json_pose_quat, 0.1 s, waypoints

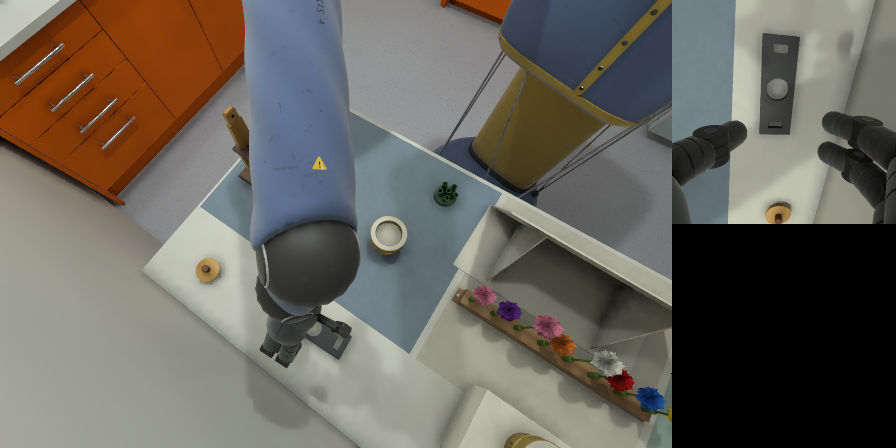R 935 22 158, 13 1 -99, 94 32 12, 66, tips 0 -45 172, 15 43 173, -15 43 174. Base. Camera 885 102 782, -18 -27 -94, -76 65 -4
{"arm": {"position": [0.935, 0.022, 0.158], "rotation": [0.048, 0.580, 0.812, 0.041], "gripper": 0.066, "thumb": [0.000, -0.045, 0.172], "index": [0.015, 0.043, 0.173], "middle": [-0.015, 0.043, 0.174]}, "base": [0.000, 0.000, 0.000]}

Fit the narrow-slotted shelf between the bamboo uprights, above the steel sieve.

{"arm": {"position": [0.939, 0.031, 0.090], "rotation": [0.030, 0.584, 0.811, 0.025], "gripper": 0.065, "index": [0.015, 0.044, 0.174]}, "base": [0.000, 0.000, 0.001]}
